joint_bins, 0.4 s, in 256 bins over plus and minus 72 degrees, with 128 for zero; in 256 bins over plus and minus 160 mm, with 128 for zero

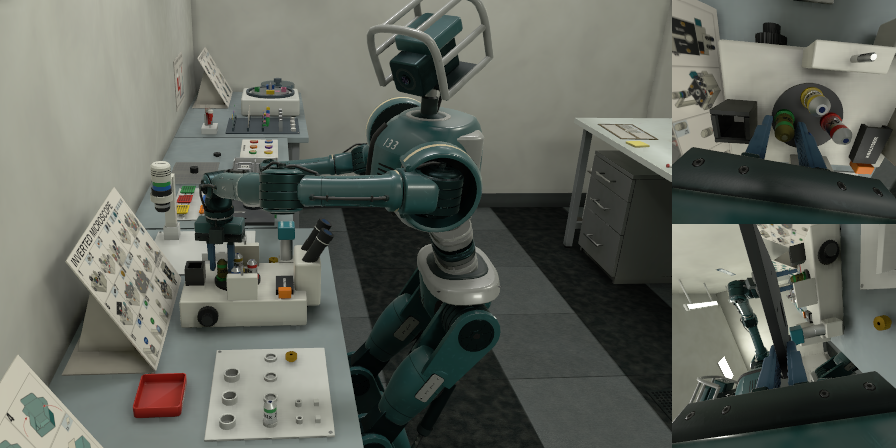R joints 10 58 -13 78 148 -92 -7, 400 -316 182, 2 100 -1, 1 -1 -100, 10. L joints 92 7 -107 72 98 -74 -35, 506 -7 117, -1 -1 -100, -99 14 1, 33. Torso joints 380. Base. Camera 367 1456 847, -8 -92 -39, -100 8 3

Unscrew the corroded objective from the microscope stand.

128 129 128 128 129 128 128 0 127 128 131 128 126 126 47 76 126 128 128 128
